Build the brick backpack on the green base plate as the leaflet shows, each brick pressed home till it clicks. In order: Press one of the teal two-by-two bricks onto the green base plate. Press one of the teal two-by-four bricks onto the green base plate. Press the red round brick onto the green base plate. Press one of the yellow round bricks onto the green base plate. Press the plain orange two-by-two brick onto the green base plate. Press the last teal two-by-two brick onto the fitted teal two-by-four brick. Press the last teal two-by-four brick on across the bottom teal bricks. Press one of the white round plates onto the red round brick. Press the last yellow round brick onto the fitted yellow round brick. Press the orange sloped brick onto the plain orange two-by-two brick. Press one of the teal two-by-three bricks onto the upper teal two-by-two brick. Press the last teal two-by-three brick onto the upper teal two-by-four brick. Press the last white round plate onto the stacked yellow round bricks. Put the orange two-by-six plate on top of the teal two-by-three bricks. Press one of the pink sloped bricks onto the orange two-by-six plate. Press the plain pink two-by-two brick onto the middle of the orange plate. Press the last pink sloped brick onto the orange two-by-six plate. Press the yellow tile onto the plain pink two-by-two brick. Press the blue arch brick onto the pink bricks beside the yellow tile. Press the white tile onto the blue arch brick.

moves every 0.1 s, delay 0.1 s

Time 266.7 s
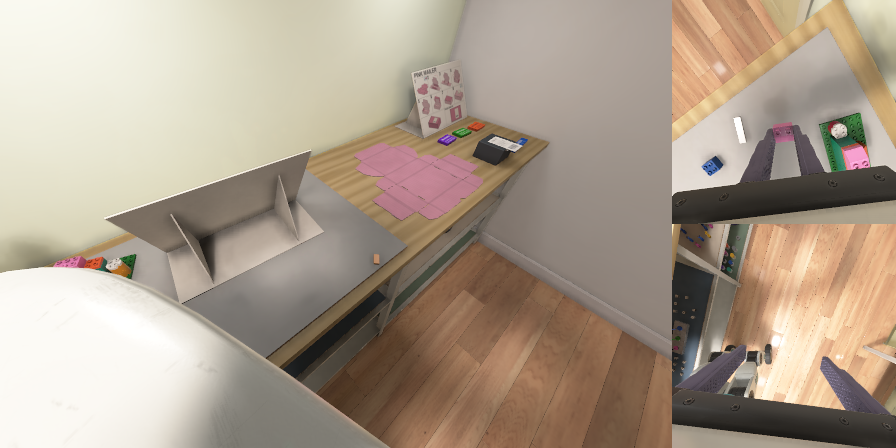C546 R611568242500600500577500437128e624529174 L329619298500600499476501597031e370529238 E530546

L527489544500493500500
L527489545500494500500
L527489545501494500500
L526489543501494499500
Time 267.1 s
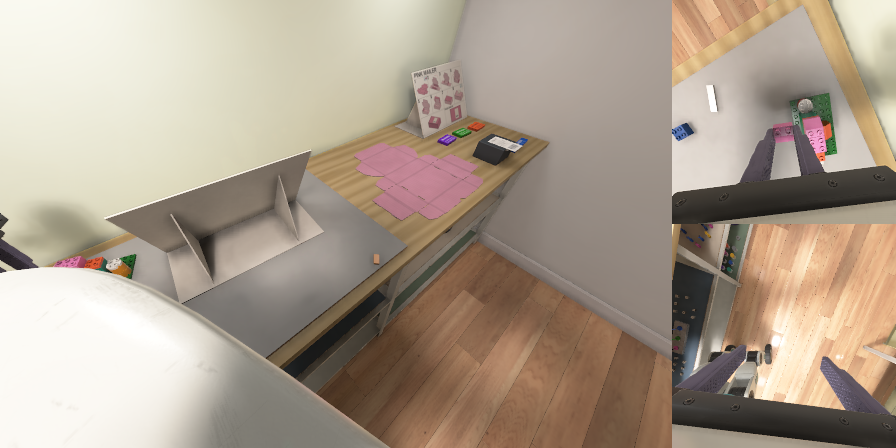C546 R611568242500600500577500437128e624529174 L341614318500600499466501594031e369526250 E530546

L524491539500494499500
L518498530500495500500
L511504519
L505504509501499500500
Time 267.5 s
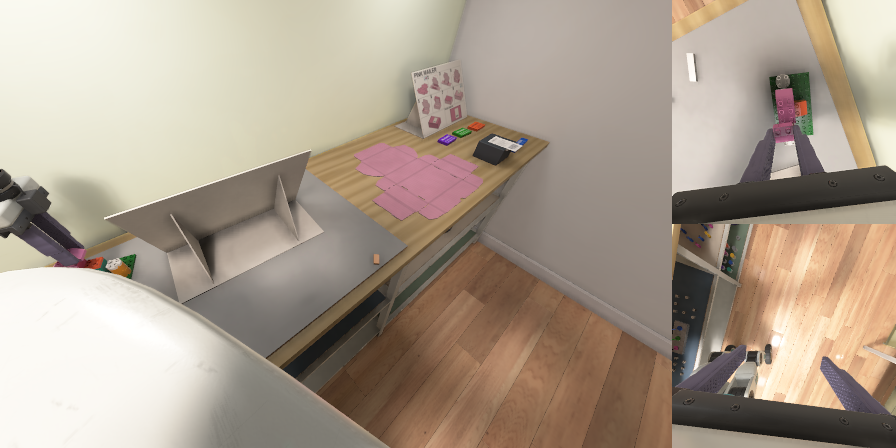C546 R611568242500600500577500437128e624529174 L350612333500600499459501591031e368526262 E530546

L501502503
L500501501
hold
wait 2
L500502500500502500500
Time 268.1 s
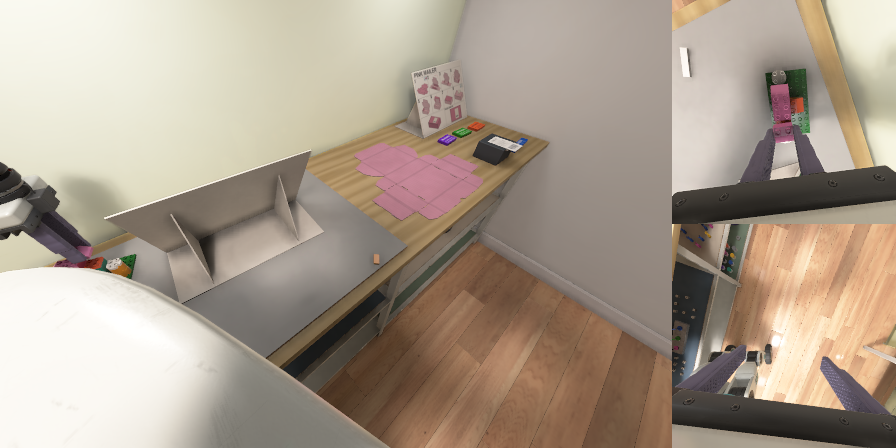C546 R611568242500600500577500437128e624529174 L351613334500600500458500591031e369527264 E530546

L500506500500504500500
L500509500
L500511499500501500500
L499511499
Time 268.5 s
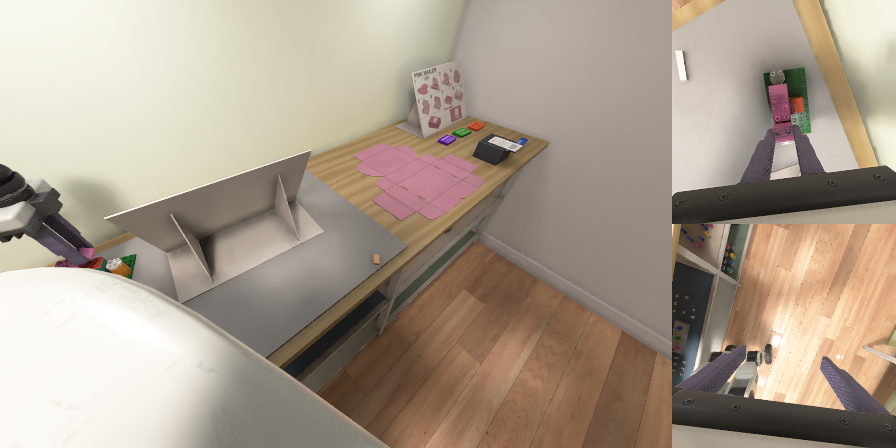C546 R611568242500600500577500437128e624529174 L351615334500600500462500592031e369527264 E530546

L499509500
L499506500
L500503500
L500503500
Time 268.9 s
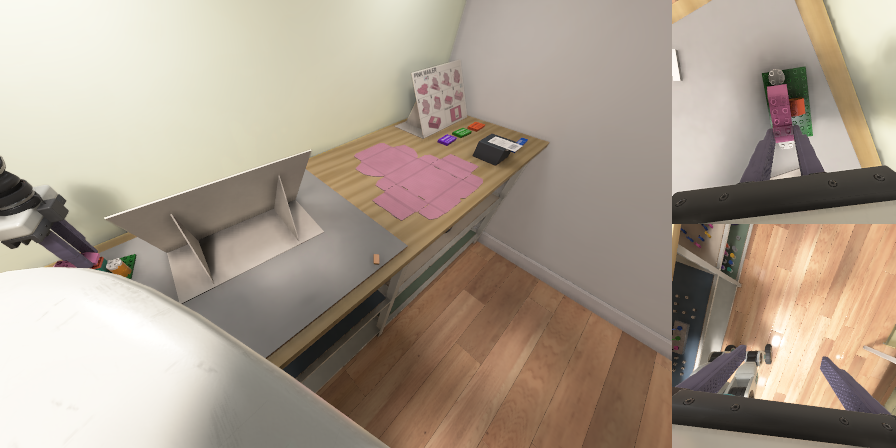C546 R611568242500600500577500437128e624529174 L351619334500600500462500592031e369528265 E530546

L500504500
L500506500
L500509500
L500512500
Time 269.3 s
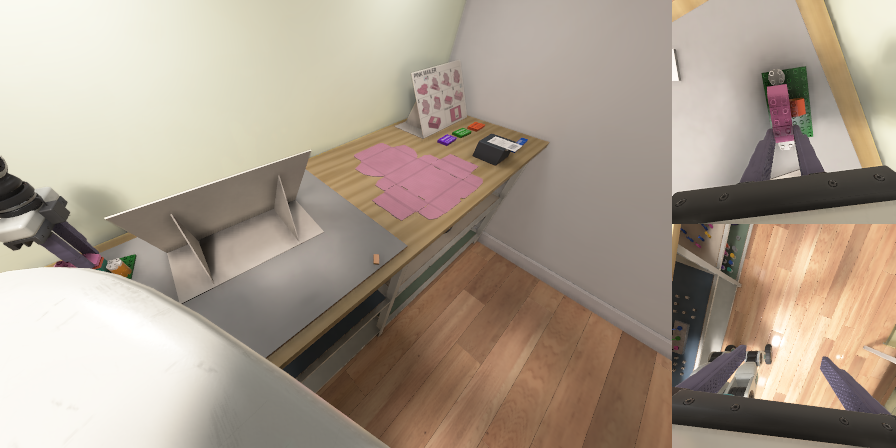C546 R611568242500600500577500437128e624529174 L350620334500600500462500592031e368528266 E530546

L500514500
L500515500
hold
L500510500
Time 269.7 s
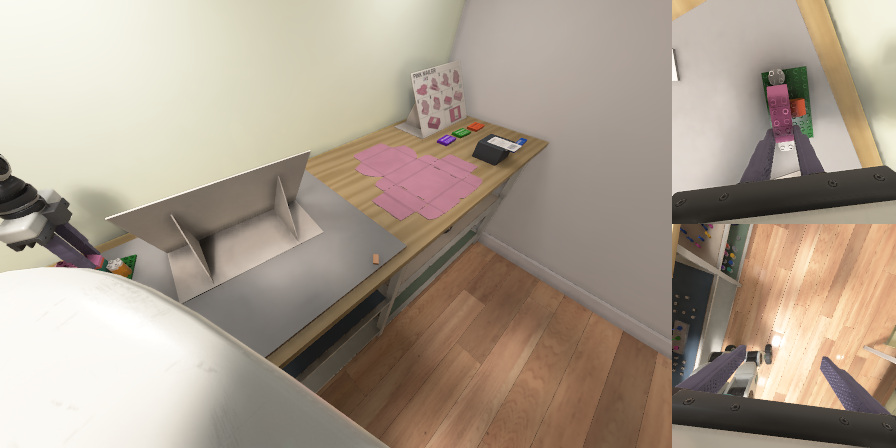C546 R611569243500600500577500437128e623529175 L350621335500600500462500592031e368529267 E530546

L500506500
L500503500
L500502500
hold
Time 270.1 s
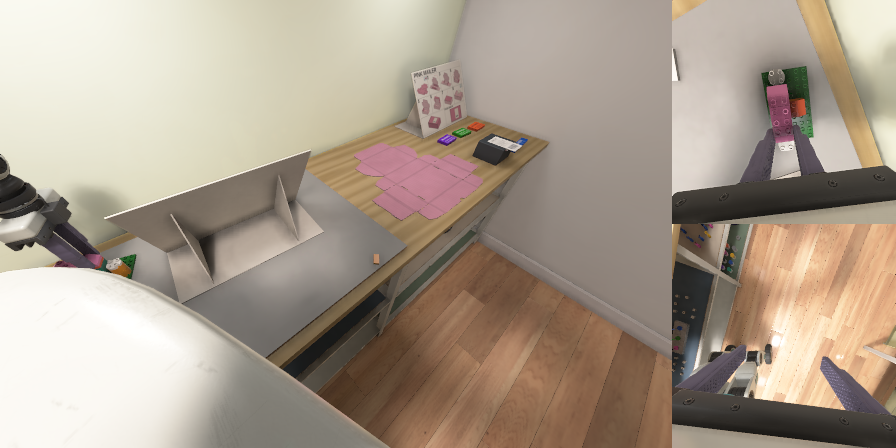C546 R611568242500600500577500437128e624529174 L351620334500600500462500592031e369528266 E530546

hold
L500501500500500500513
hold
hold
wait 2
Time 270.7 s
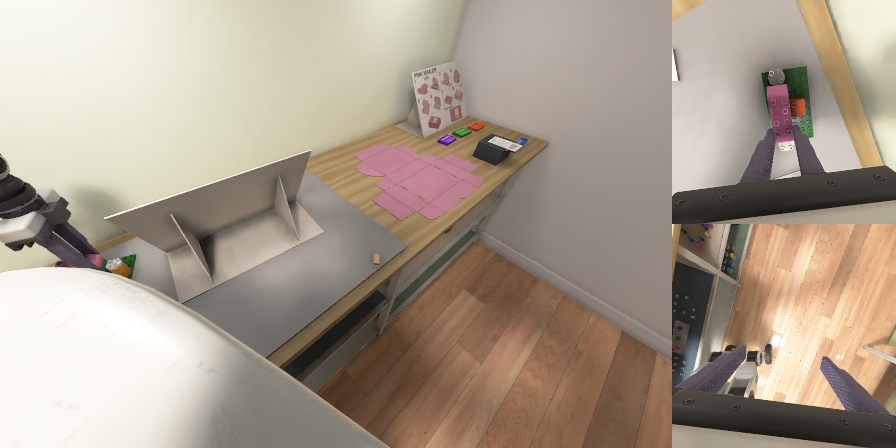C546 R611568242500600500577500437128e624529174 L351620334500600500462500592033e369528266 E530546

L500501500
L500494500
L500483500
L503471501501501500484
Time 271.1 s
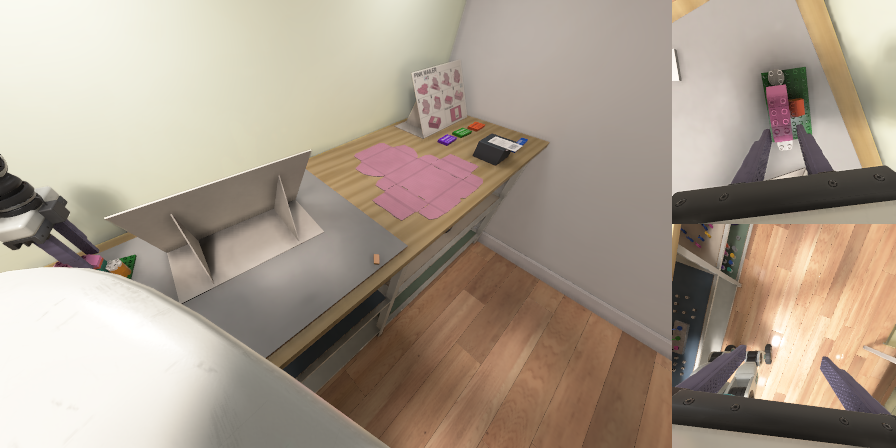C546 R611568242500600500577500437128e624529174 L351619334500600500462500592044e369528265 E530546

L508459501502503500500
L516453502504505500500
L524454503506508500500
L530456504508510500500
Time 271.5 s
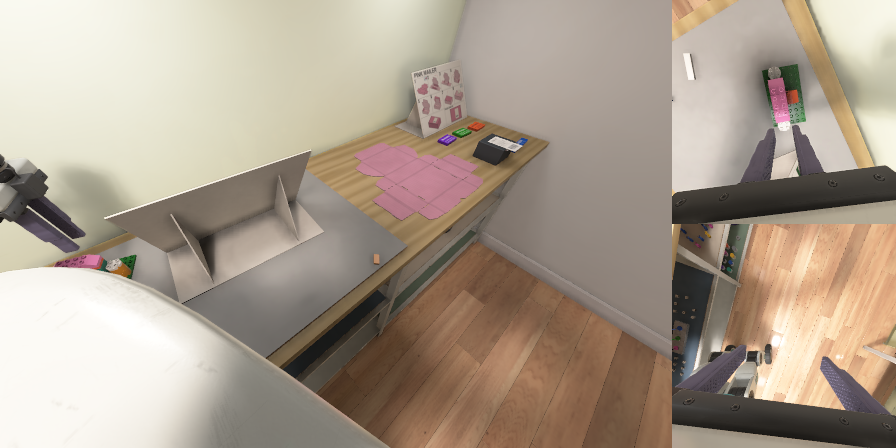C546 R611568242500600500577500437128e624529174 L356601335500600505467495594028e369524259 E530546

L532456505509511500500
L532456505509511500500
L532457506508511500500
L535459506507511501500
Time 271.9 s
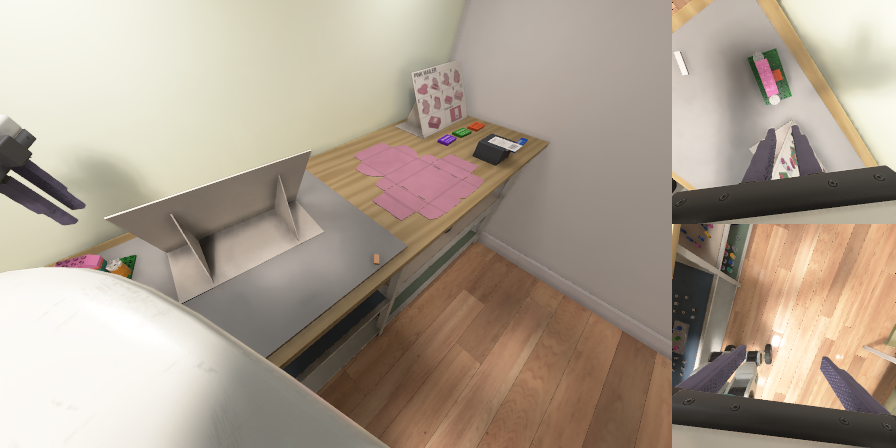C546 R611568242500600500577500437128e624529174 L370581337500598518483482597028e369521250 E530546

L540463505507512501500
L544471505505514500500
L549481505503516500500
L553490505501517500500e498505521
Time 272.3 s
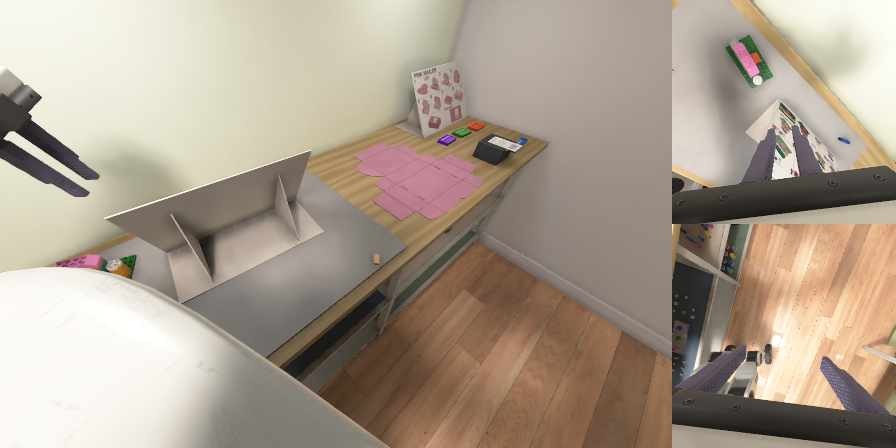C546 R611568242500600500577500437128e624529174 L388566340503596527503473596028e370519250 E530546

L555496504499518500500
L555499504499518499500
L555501504499518499500
L555501504500518499500
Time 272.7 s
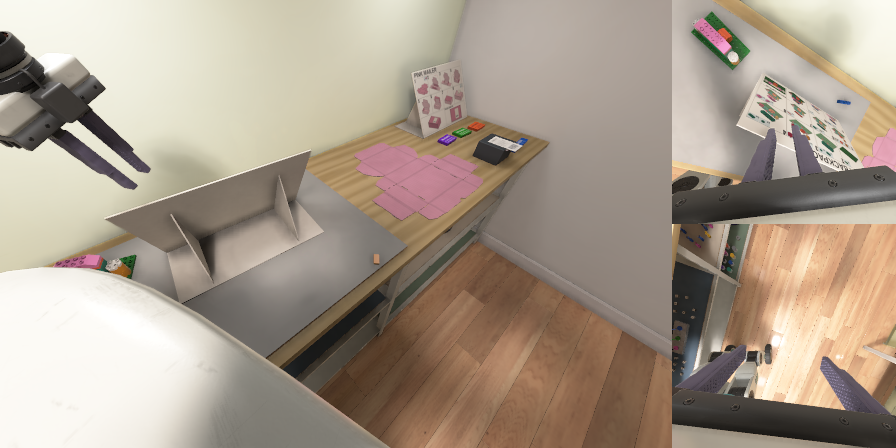C546 R611568242500600500577500437128e624529174 L412564341510596525529474592028e369521261 E530546

L555501504500518499500
L555500504500518499500
L555500503500518499500
L554502504501518499500
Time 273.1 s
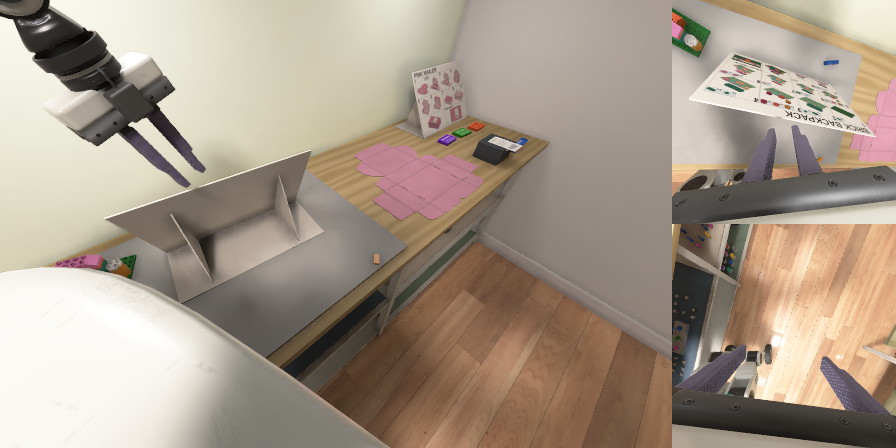C546 R611568242500600500577500437128e624529174 L436564343516596521553474580028e372525280 E530546

L554505504501518499500
L553511503500517500500
L551518503500516502500e538527548
L548524503501515503500
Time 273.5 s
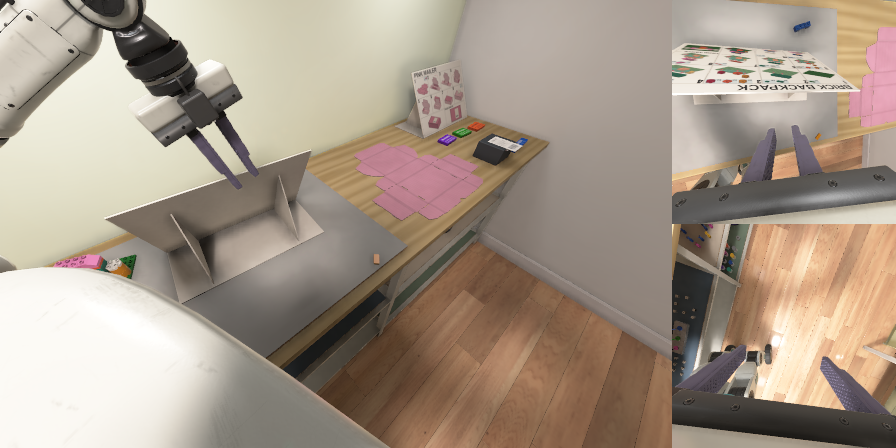C546 R611568242500600500577500437128e624529174 L460568344521596516573474563028e384538303 E530546

L544529503501514504500
L542533503500514505500
L541535503500514506500e538514524
L541535502500514506500e536510520
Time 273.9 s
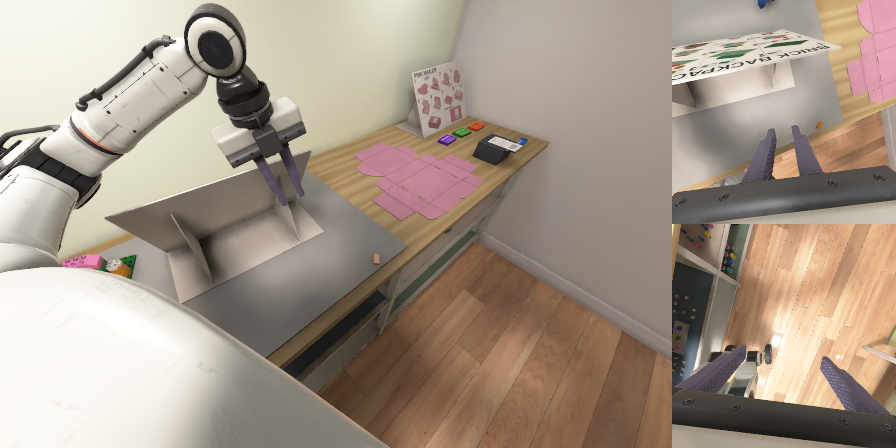C546 R611568242500600500577500437128e624529174 L479581346517598512587480546028e401548319 E530546

L540533502500514505500e537512517
L540534503499513504500
L540534503499513504500
L541534503499514505500
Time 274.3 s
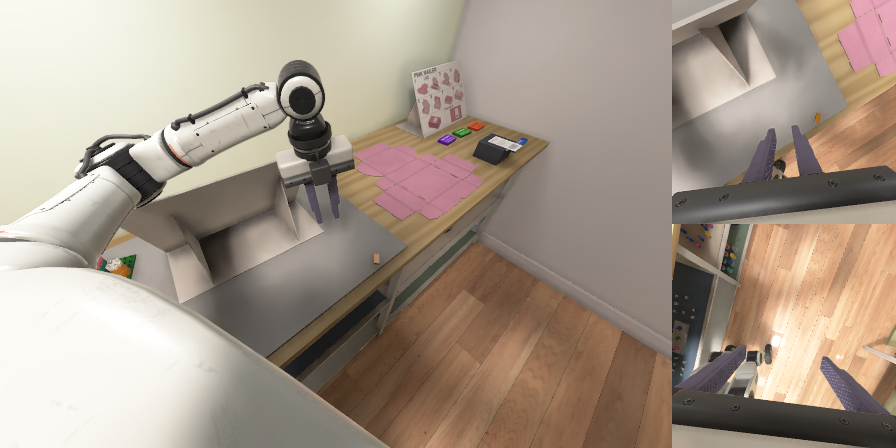C546 R611568242500600500577500437128e624529174 L497596347510599507596488527028e418553327 E530546

L541534503499514504500
L541534503499514504500
L540534503498513504500
L538535503498512503500
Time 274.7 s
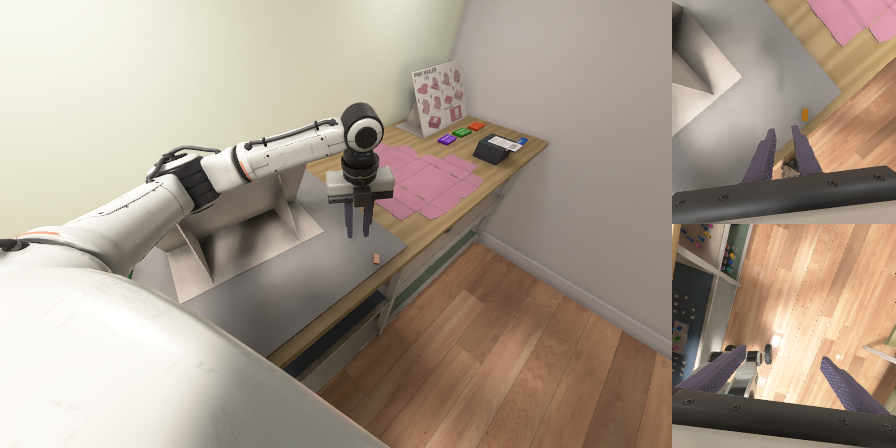C546 R611568242500600500577500437128e624529174 L515612348503600503600496505028e438559330 E530546

L534537502499512503500
L524535502499509502500
L513528502
L504518502500501499500
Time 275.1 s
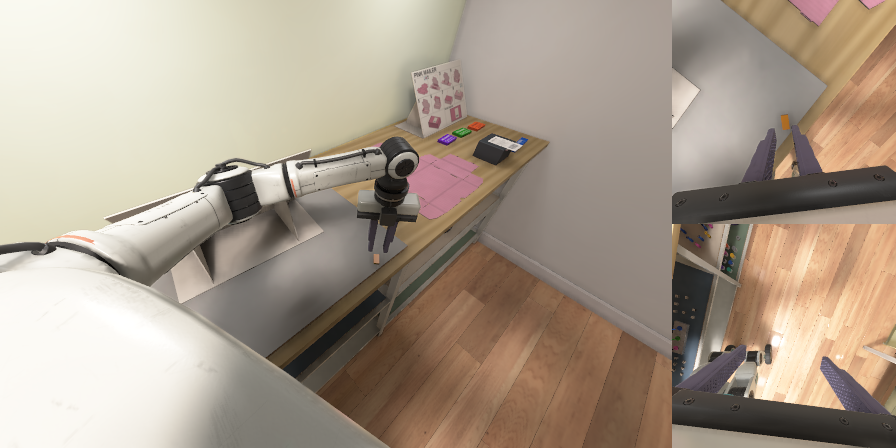C546 R611568242500600500577500437128e624529174 L528627349499600500600501490028e456563328 E530546

L501509501
hold
hold
hold
hold
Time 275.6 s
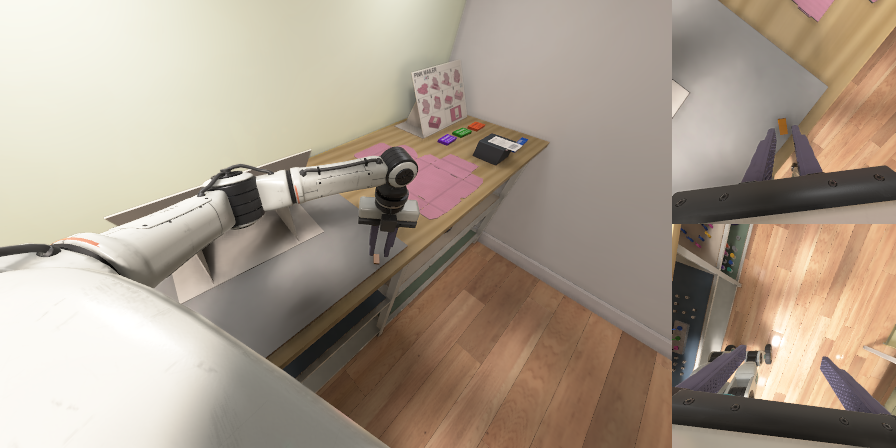C546 R611568242500600500577500437128e624529174 L529630349500600500599500490028e457565327 E530546

hold
L499507500
L499514501
L499516501500501500500
L500514501
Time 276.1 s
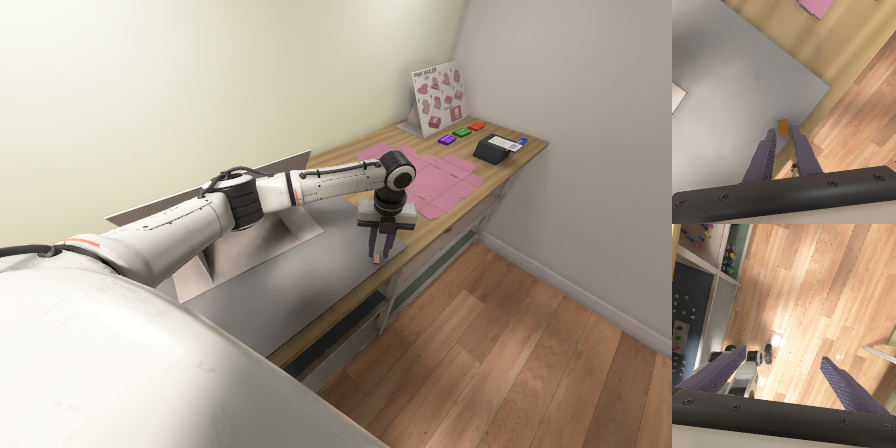C546 R611568242500600500577500437128e624529174 L529633349500600500599500490028e457566327 E530546

L500510500
L500506500
L500503500
hold
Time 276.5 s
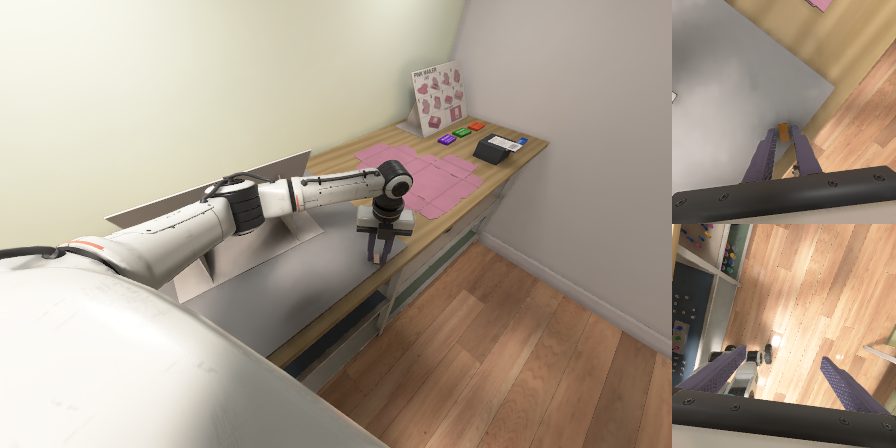C546 R611568242500600500577500437128e624529174 L528638349500600500599500489028e457568326 E530546

L500500500500500500472
hold
hold
hold
hold
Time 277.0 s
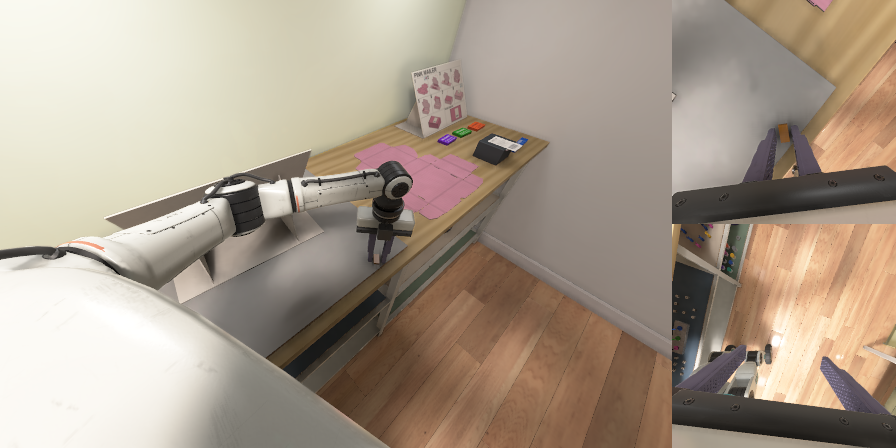C546 R611568242500600500577500437128e624529174 L528638349500600500599500489016e457568326 E530546

hold
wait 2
L500489500
L499477500
L495465500500498500500
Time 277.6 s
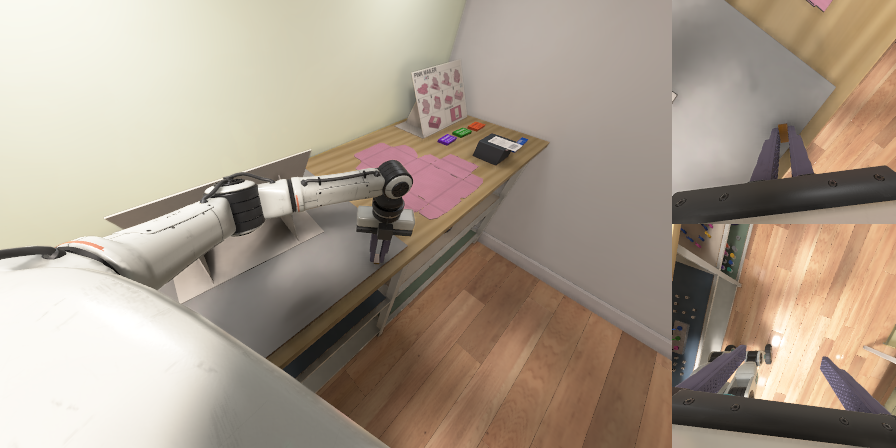C546 R611568242500600500577500437128e624529174 L528636349500600500599500489015e457568326 E530546

L488457499501496499500
L477457498502492498500e470484508
L467462497501489497500
L462465498501488496500
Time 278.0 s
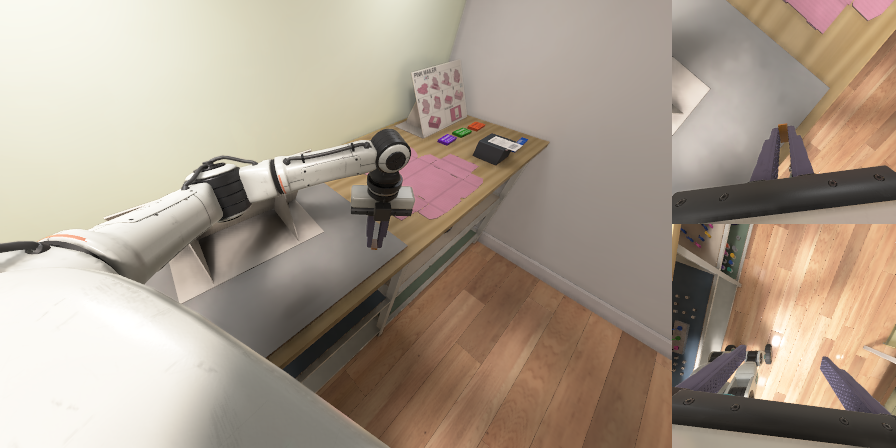C546 R611568242500600500577500437128e624529174 L523619349502600503600498496015e449562330 E530546

L460466497501487496500
L460466497501487496500
L461466497501487496500
L461466497501487495500
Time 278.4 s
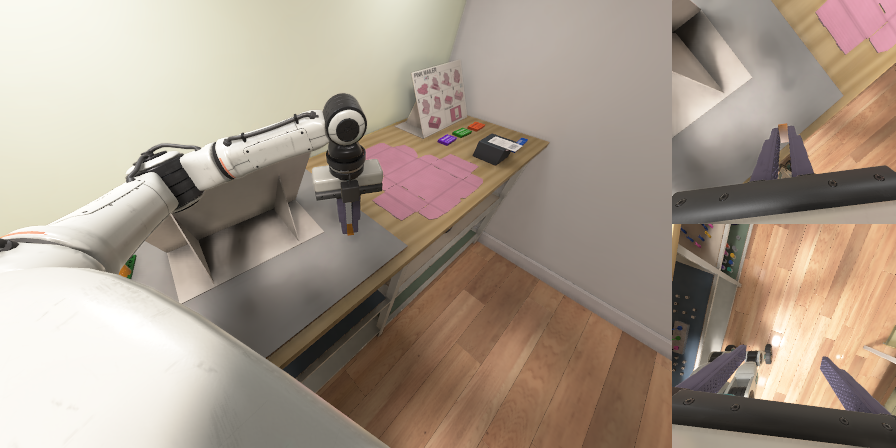C546 R611568242500600500577500437128e624529174 L506604348508599506599491515015e429557329 E530546

L460466497500487495500
L460466498500487495500
L461466498500488495500
L461466497500488495500
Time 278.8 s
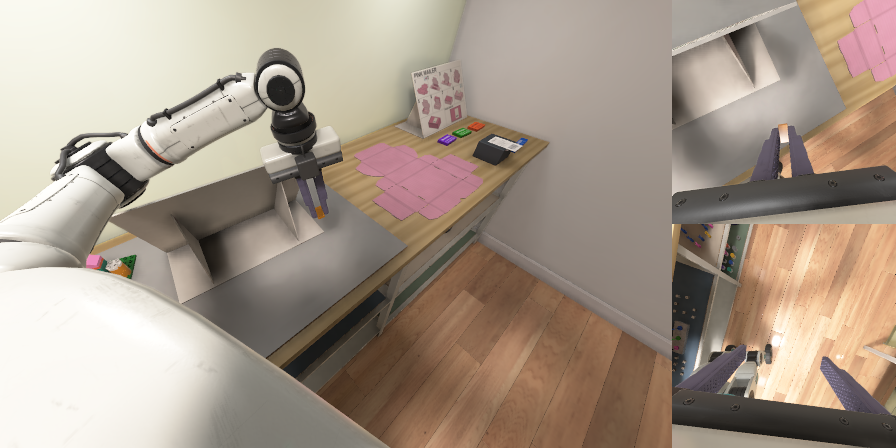C546 R611568242500600500577500437128e624529174 L489589347515598511593483534015e411551324 E530546

L461466497500487495500
L460467497500487495500
L459469497499487495500
L455474497499486496500
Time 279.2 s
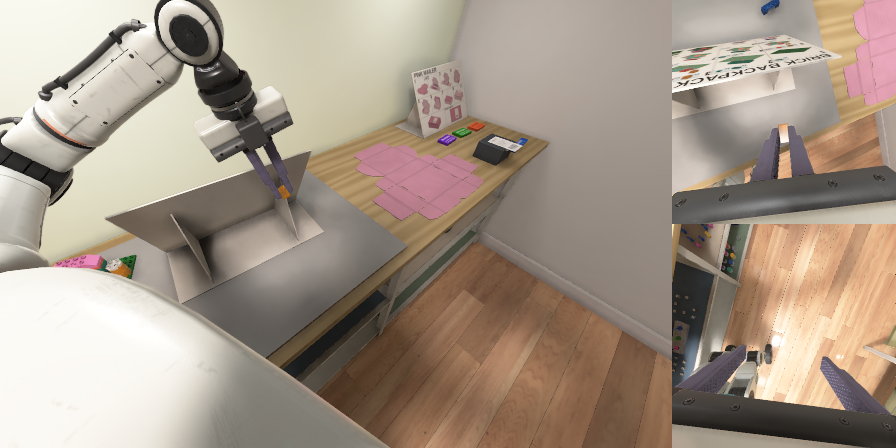C546 R611568242500600500577500437128e624529174 L471574345521597515583475550015e394543314 E530546

L452481497499485498500
L449489497499484500500
L447494497499483501500
L446498496499483501500e477480449
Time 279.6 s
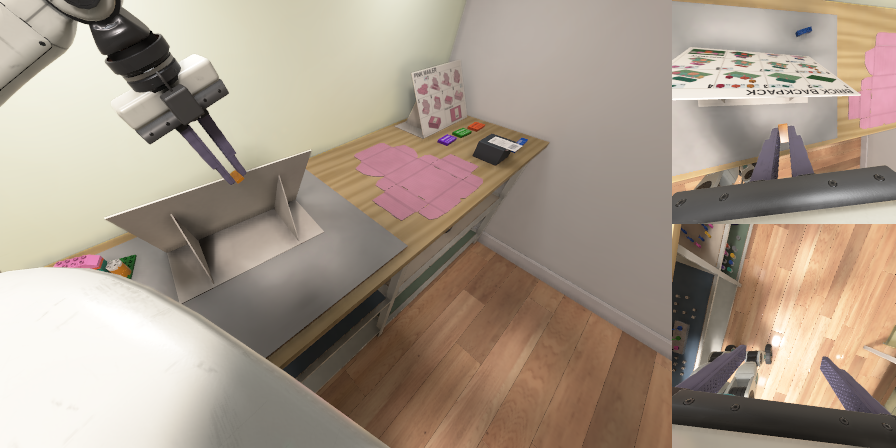C546 R611568242500600500577500437128e624529174 L450565344521596519568472568015e379533296 E530546

L446499496499483501500e482484450
L446500496500483501500e487487452
L446501496500483501500
L446500496500483501500
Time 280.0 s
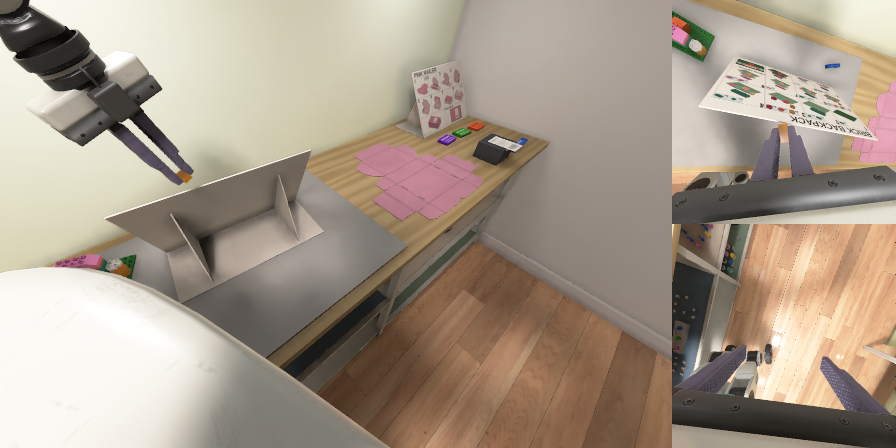C546 R611568242500600500577500437128e624529174 L426564342515596522548473584015e370525273 E530546

L445500496500483501500
L445500497501483501500
L446500497501483501500
L447504496500484501500
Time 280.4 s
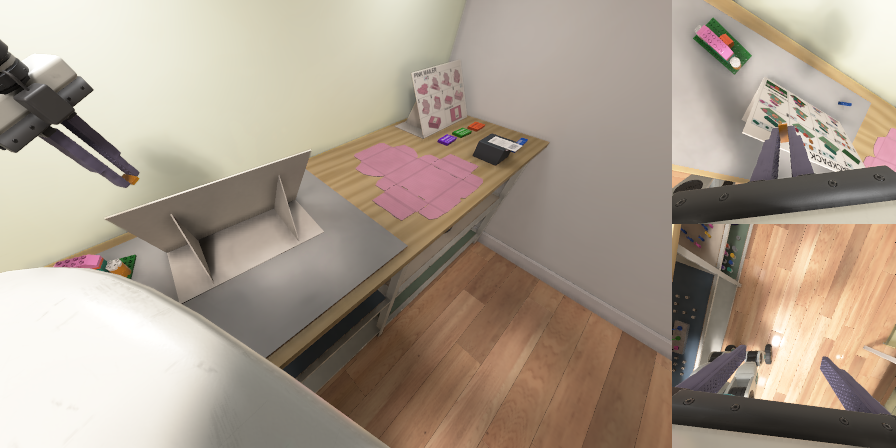C546 R611568242500600500577500437128e624529174 L402564340508596526525473593015e369522257 E530546

L448509495500484500500
L450517495498484500500
L454525495495486499500
L459533496493487499500
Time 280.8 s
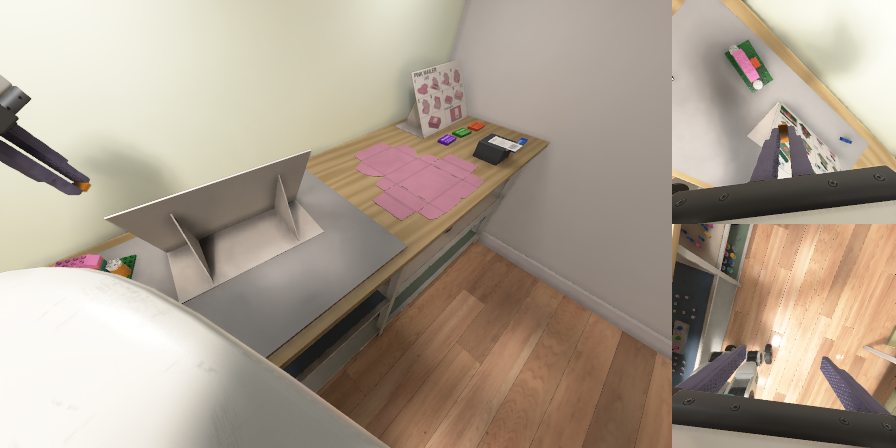C546 R611568242500600500577500437128e624529174 L379568338502597526501474597015e369522248 E530546

L462537495493488499500
L464539495492489499500
L464539494492489500500
L465539495492489500500
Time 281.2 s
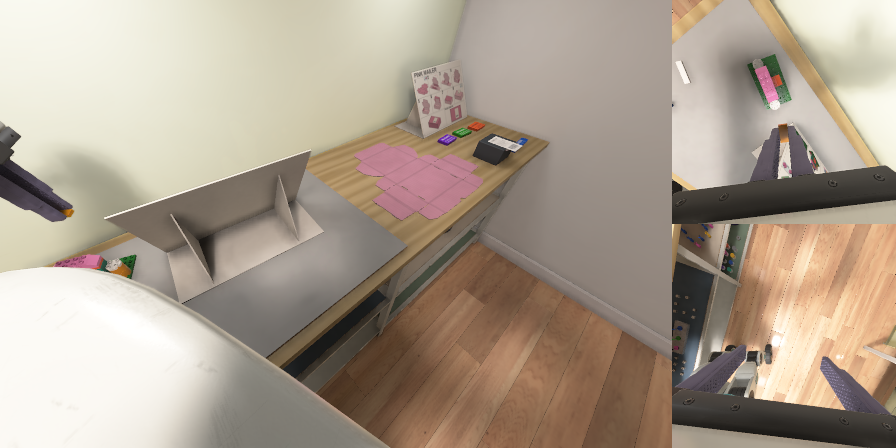C546 R611568242500600500577500437128e624529174 L362584336502599515482485597015e369523251 E530546

L466539495492489500500
L469540496493490500500
L475540496494492501500
L485532498497495501500
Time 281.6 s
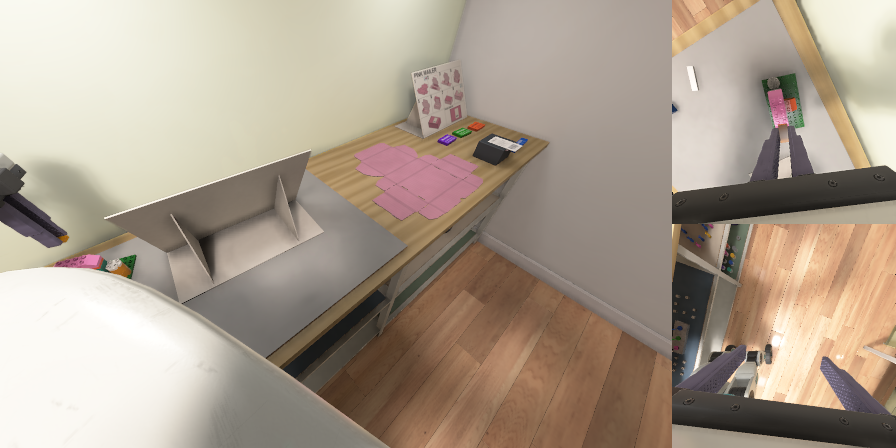C546 R611568242500600500577500437128e624529174 L347602333501600503466498594015e369525260 E530546

L494523499499498501500
L498512500
L500504501
L500501500
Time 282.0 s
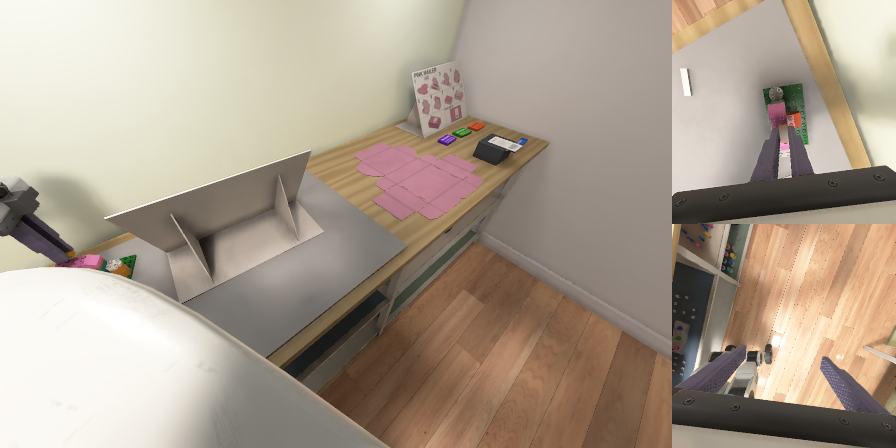C546 R611568242500600500577500437128e624529174 L342613333500600500462500593015e369528264 E530546

hold
hold
hold
L501502500
L501504500
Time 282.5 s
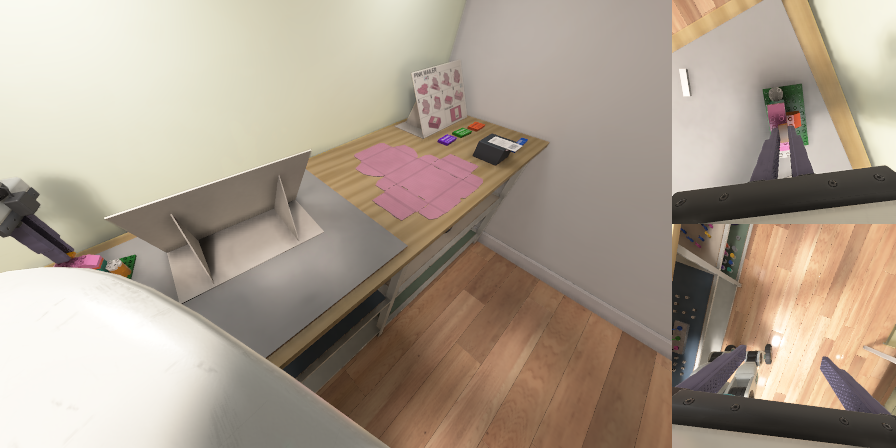C546 R611568242500600500577500437128e624529174 L342613333500600500462500593015e369528264 E530546

L501504500
L500504500
L500504500
L500504500
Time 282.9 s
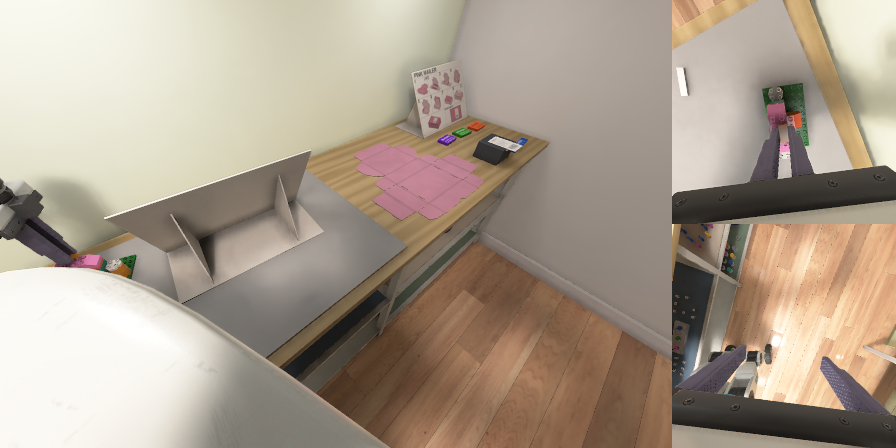C546 R611568242500600500577500437128e624529174 L343615333500600500462500593015e369528265 E530546

L500505500
L500508500
L500510500
L500512500
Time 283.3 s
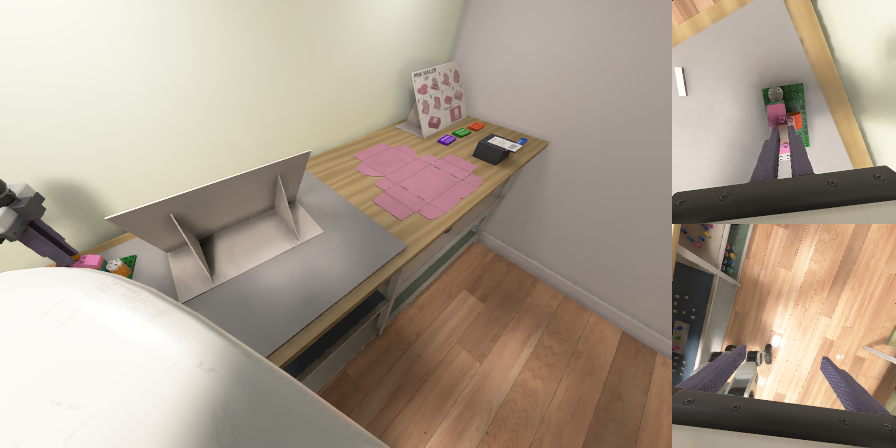C546 R611568242500600500577500437128e623529174 L342616333500600500462500593015e368529265 E530546

L500513500
hold
L500509500
L500506500
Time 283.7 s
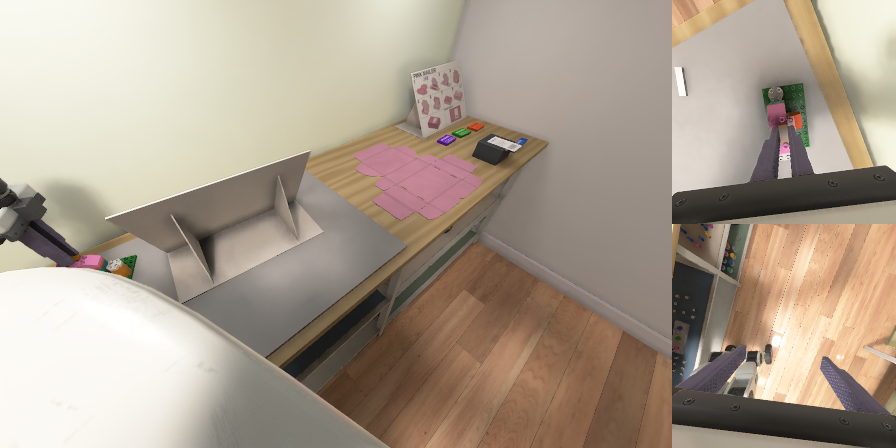C546 R611568242500600500577500437128e623529174 L342616333500600500462500593015e368529266 E530546

L500503500
L500502500
hold
hold
L500501500500500500513
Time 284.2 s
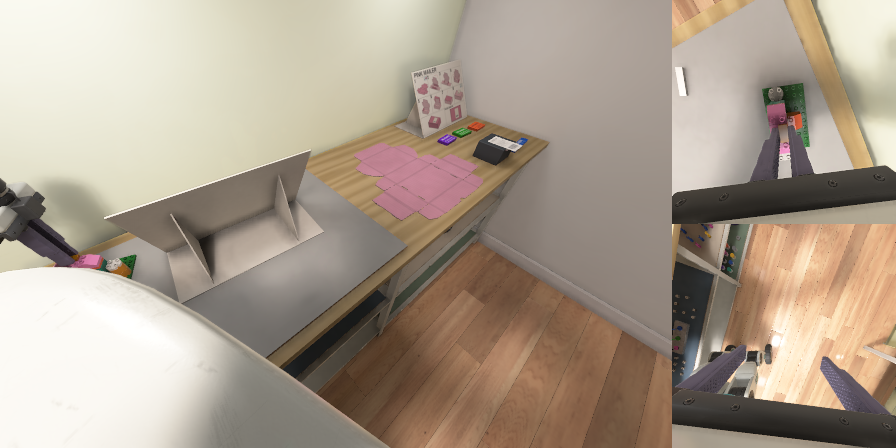C546 R611568242500600500577500437128e624529174 L343616333500600500462500593015e368529265 E530546

hold
hold
hold
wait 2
L500494500
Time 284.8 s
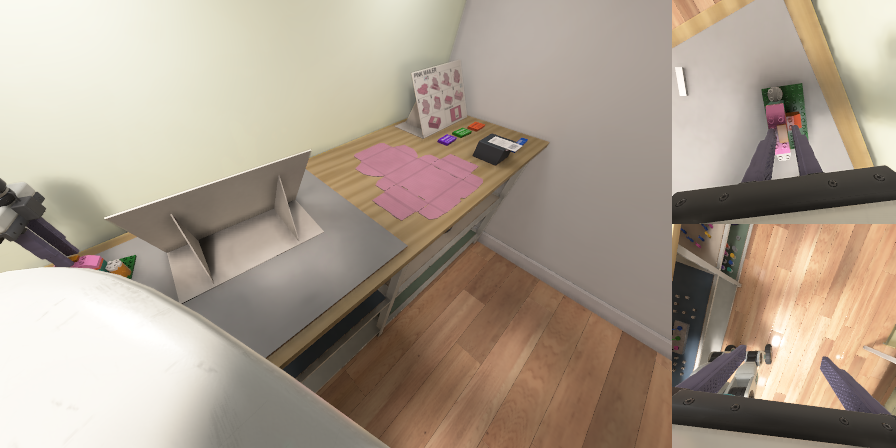C546 R611568242500600500577500437128e624529174 L343616333500600500462500593028e368529265 E530546

L500488499500500500472e499502496
L500491499e499502497
L500497500
hold
